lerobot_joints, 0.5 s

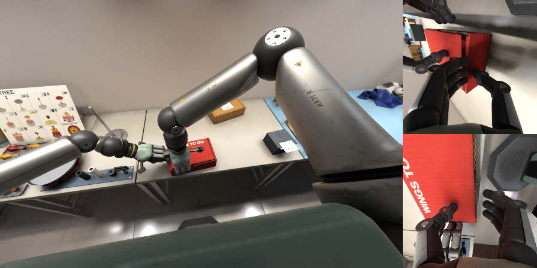R joints 106 1 -117 110 -60 2 10, 415 36 95, 8 2 -100, -99 -10 -8, 49, tips 0 -33 144, 23 33 147, 0 33 147, -23 33 147. L joints 59 61 -80 113 -44 9 49, 462 116 82, 6 -71 -70, -5 70 -71, 3, tips 0 12 145, 23 -10 146, 0 -9 146, -23 -9 147. Torso joints 746. Base. Head -9 52. Camera 128 -10 666, 61 -9 -79, -15 -99 0
{"right_j1.pos": 106.0, "right_j2.pos": 1.5, "right_j3.pos": -117.2, "right_j4.pos": 110.0, "right_j5.pos": -60.1, "right_j6.pos": 1.6, "right_j7.pos": 10.4, "right_grip.pos": 39, "right_thumb_x.pos": 0.0, "right_thumb_y.pos": -33.5, "right_thumb_z.pos": 144.1, "right_index_x.pos": 23.0, "right_index_y.pos": 32.9, "right_index_z.pos": 146.9, "right_middle_x.pos": 0.0, "right_middle_y.pos": 33.0, "right_middle_z.pos": 146.9, "right_ring_x.pos": -23.0, "right_ring_y.pos": 33.3, "right_ring_z.pos": 146.8, "left_j1.pos": 59.4, "left_j2.pos": 61.4, "left_j3.pos": -80.2, "left_j4.pos": 112.8, "left_j5.pos": -44.0, "left_j6.pos": 9.3, "left_j7.pos": 49.1, "left_grip.pos": 3, "left_thumb_x.pos": 0.0, "left_thumb_y.pos": 11.6, "left_thumb_z.pos": 144.9, "left_index_x.pos": 23.0, "left_index_y.pos": -9.7, "left_index_z.pos": 146.4, "left_middle_x.pos": 0.0, "left_middle_y.pos": -9.4, "left_middle_z.pos": 146.3, "left_ring_x.pos": -23.0, "left_ring_y.pos": -9.3, "left_ring_z.pos": 146.5, "t1.pos": 745.9, "forward.pos": 0.0, "left.pos": 0.0, "turn_left.pos": 0.0, "pan.pos": -8.6, "tilt.pos": 51.6}

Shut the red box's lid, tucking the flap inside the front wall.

{"right_j1.pos": 112.7, "right_j2.pos": 6.4, "right_j3.pos": -114.1, "right_j4.pos": 114.7, "right_j5.pos": -62.2, "right_j6.pos": 8.0, "right_j7.pos": 10.4, "right_grip.pos": 39, "right_thumb_x.pos": 0.0, "right_thumb_y.pos": -33.3, "right_thumb_z.pos": 145.2, "right_index_x.pos": 23.0, "right_index_y.pos": 32.6, "right_index_z.pos": 146.8, "right_middle_x.pos": 0.0, "right_middle_y.pos": 33.2, "right_middle_z.pos": 146.9, "right_ring_x.pos": -23.0, "right_ring_y.pos": 33.5, "right_ring_z.pos": 146.8, "left_j1.pos": 59.4, "left_j2.pos": 61.0, "left_j3.pos": -80.5, "left_j4.pos": 112.2, "left_j5.pos": -44.4, "left_j6.pos": 8.9, "left_j7.pos": 49.0, "left_grip.pos": 0, "left_thumb_x.pos": 0.0, "left_thumb_y.pos": 11.5, "left_thumb_z.pos": 144.9, "left_index_x.pos": 23.0, "left_index_y.pos": -4.5, "left_index_z.pos": 144.8, "left_middle_x.pos": 0.0, "left_middle_y.pos": -4.9, "left_middle_z.pos": 144.7, "left_ring_x.pos": -23.0, "left_ring_y.pos": -8.4, "left_ring_z.pos": 145.6, "t1.pos": 745.8, "forward.pos": 0.1, "left.pos": 0.2, "turn_left.pos": 0.0, "pan.pos": -8.5, "tilt.pos": 51.7}
